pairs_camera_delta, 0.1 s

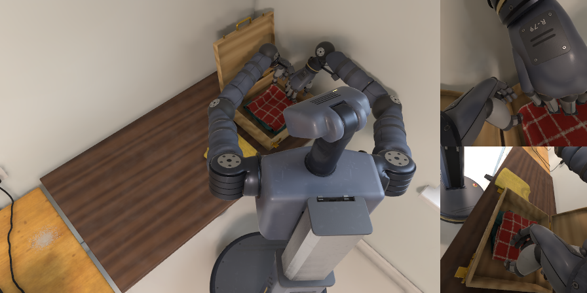R 326 -205 1567, 11 46 88, -88 46 -13, 35, tips 15 22 124, 21 71 125, 4 71 125, -13 72 122, -28 74 109. L 249 -281 1609, -6 59 81, -70 55 -46, 34, tips 15 -22 124, 21 -72 125, 4 -72 125, -13 -72 122, -28 -74 109. Base. Camera 1266, 4 -57 -82

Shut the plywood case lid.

R: position x=-3 y=-7 z=-17 thumb thumb_x=+0 thumb_y=+0 thumb_z=+0 index index_x=+0 index_y=+0 index_z=+0 middle middle_x=+0 middle_y=+1 middle_z=+1 ring ring_x=+0 ring_y=+0 ring_z=+0 little little_x=+0 little_y=+0 little_z=+0 | L: position x=-3 y=-8 z=-16 grip=-1 thumb thumb_x=+0 thumb_y=+0 thumb_z=+0 index index_x=+0 index_y=+0 index_z=+0 middle middle_x=+0 middle_y=+0 middle_z=+0 ring ring_x=+0 ring_y=+0 ring_z=+1 little little_x=+0 little_y=+0 little_z=+0 | base forward=+0 left=+0 turn_left=+0.0
